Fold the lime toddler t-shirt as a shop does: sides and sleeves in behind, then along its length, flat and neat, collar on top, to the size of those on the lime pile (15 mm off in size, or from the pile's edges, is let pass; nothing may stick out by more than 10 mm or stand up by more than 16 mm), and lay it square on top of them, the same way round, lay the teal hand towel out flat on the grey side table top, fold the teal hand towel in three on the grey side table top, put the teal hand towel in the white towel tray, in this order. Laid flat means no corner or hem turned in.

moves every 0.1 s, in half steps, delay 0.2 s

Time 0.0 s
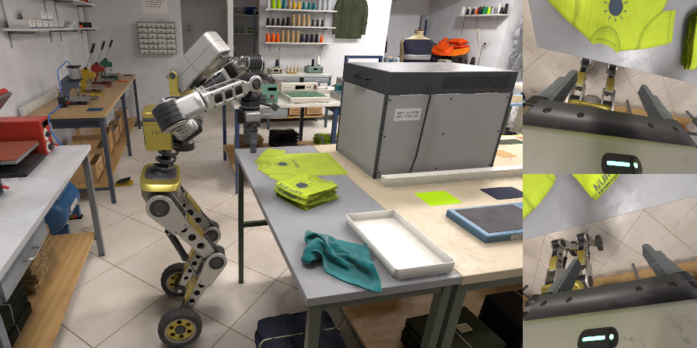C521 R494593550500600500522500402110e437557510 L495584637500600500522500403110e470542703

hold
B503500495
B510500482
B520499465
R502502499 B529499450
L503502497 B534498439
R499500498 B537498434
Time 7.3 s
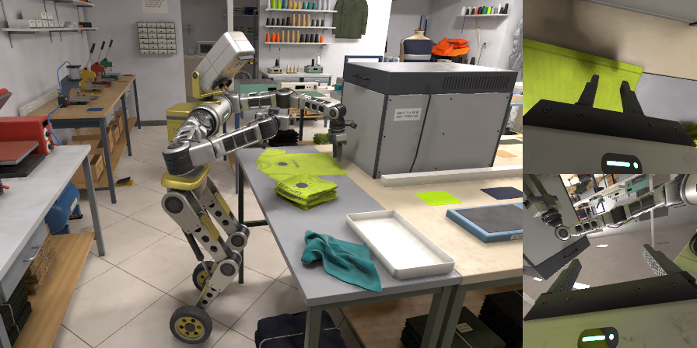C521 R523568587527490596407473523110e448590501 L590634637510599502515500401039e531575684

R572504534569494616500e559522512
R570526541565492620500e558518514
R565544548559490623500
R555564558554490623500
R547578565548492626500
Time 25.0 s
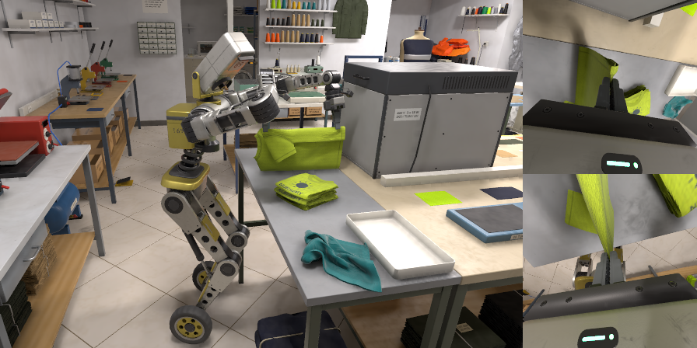C521 R507596614500600500519500402003e505557544 L586596629516595474516471406004e527561694

R501456479503500500500 L500454482489498496500
R503452475503498500500 L501450479488498494500
R504452471503498500500e474480477 L502452477486498496500e494480492
R503456472503498500500e465472477 L502454477486500496500
R502458470503498500500e468478477 L501458476488500494500
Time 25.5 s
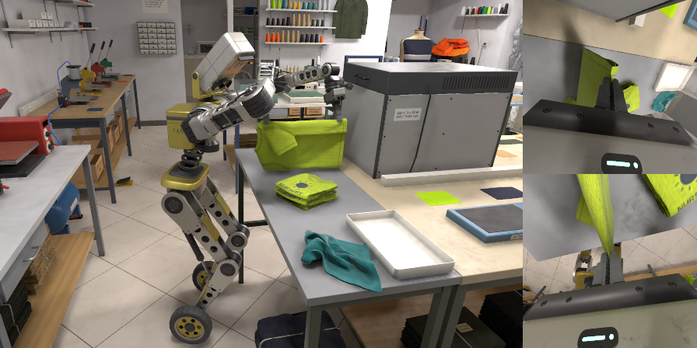C521 R508585609499600502520502402003e498550538 L586585624521592465516462409004e526557692

R503460469e469480478 L501460473488498494500
R505464468502498499500e469482478 L501464473488498494500
R502468467503498500500e472490479 L501468473488498494500
R502470465503498500500e477498478 L503470472486500496500
R504474463e475494479 L502472470487500497500
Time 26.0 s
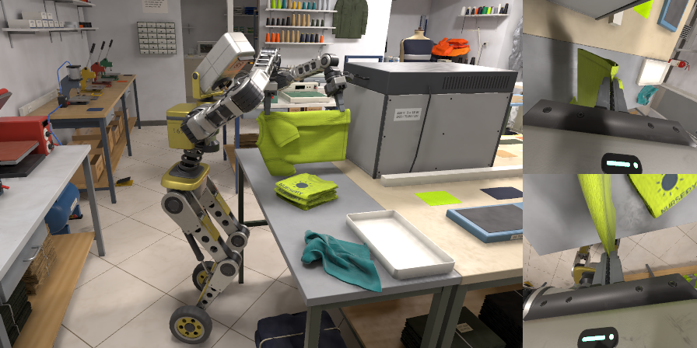C521 R509574600500600505522505403003e490545532 L586574617525586455515451414004e525554689

R504474463503500500500e469490478 L502474467489500496500
R502474462503500500500e471494477 L502474467489500496500
R503476459503498500500e472496479 L502476467487500497500
R504480458e469496478 L502478465486500496500
R505482455502500499500e471500480 L504482463488498494500
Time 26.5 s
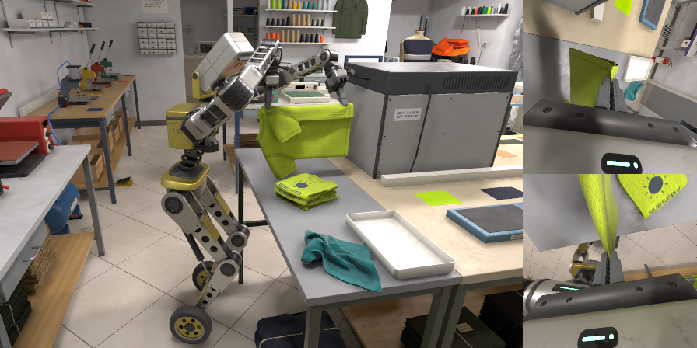C521 R509567591499600507523507403003e484544527 L586567610527580447513442419004e525552685

R505482455503500500500e471502480 L502482462489498496500
R504486458e470498483 L502484465490500498500
R502490465502498499500 L502490470490500498500
R501494476 L502494480493500498500
R501496486500500500500 L501496486496500498500
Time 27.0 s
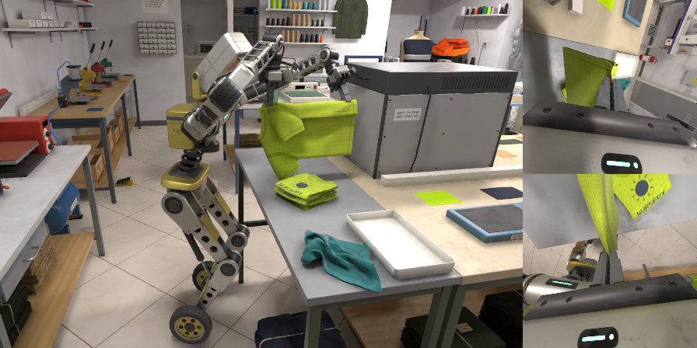C521 R511562579499600510523510403003e476543522 L587562600530573439512434426004e524552680

R502498493
hold
R500500500
hold
hold
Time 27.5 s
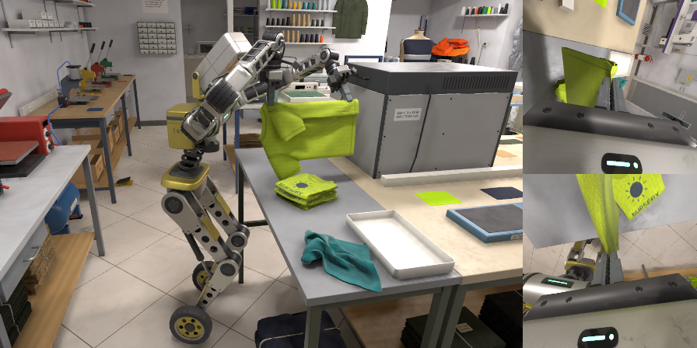C521 R511561575499599510524510403003e474544521 L587561597531571437511431429004e524553678

hold
hold
B499500500
B492500503
L500500500 B480500507
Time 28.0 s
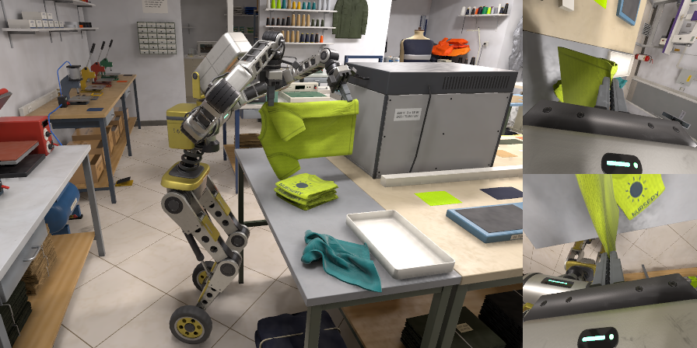C521 R511561575499599510524510403003e474544521 L587561597531571437511431429004e524553678

B468500511
B465500512
B474500509
hold
R506502498501500502500
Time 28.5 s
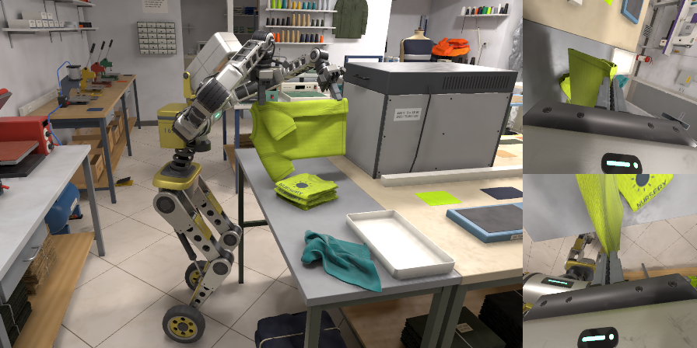C521 R500561579499599510527510404003e466544523 L576561603533571437513431429004e511553682

hold
hold
hold
hold
hold
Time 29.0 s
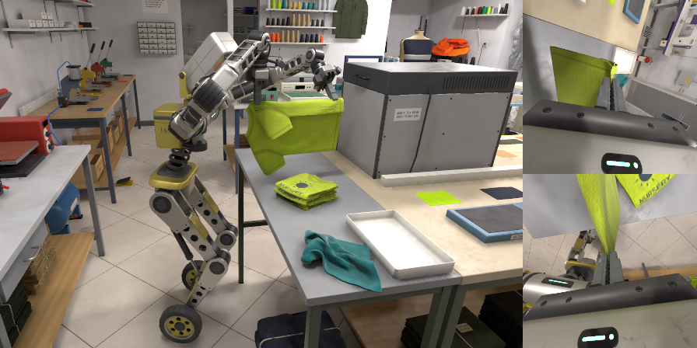C521 R499561579499599510527510404003e464544523 L574561604533571438514431429004e509553683

R500500500
hold
hold
hold
hold
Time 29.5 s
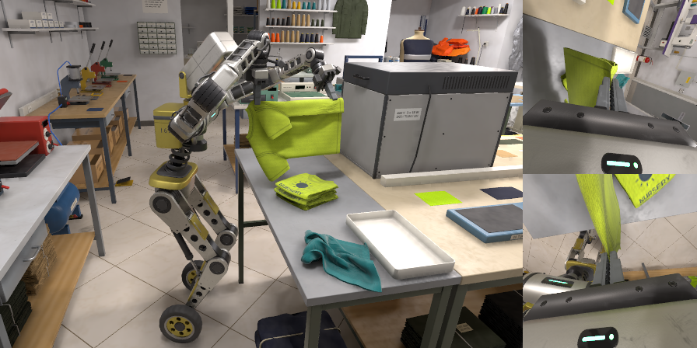C521 R499561579499599510527510404003e464544523 L574561604533571438514431429004e509553683

hold
hold
hold
hold
hold
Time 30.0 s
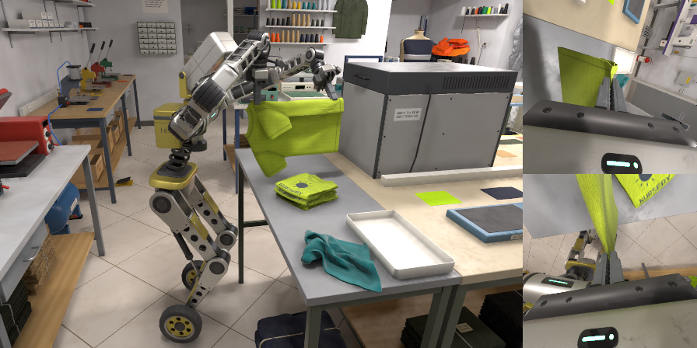C521 R499561579499599510527510404003e464544523 L575561604533571438514431429004e509553683

hold
hold
hold
hold
hold
